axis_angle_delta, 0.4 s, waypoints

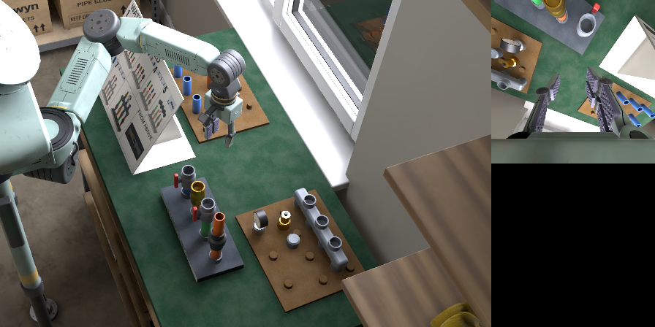R 658 -21 960, -1 -1 -100, -47 88 0, 46. Base. Camera 121 -1113 2431, 30 53 -79, 91 -40 8

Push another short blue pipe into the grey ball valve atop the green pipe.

position: 5.0 13.3 -4.6; rotation: -0.07 0.09 0.99 20.8
base: 0.0 0.0 0.0
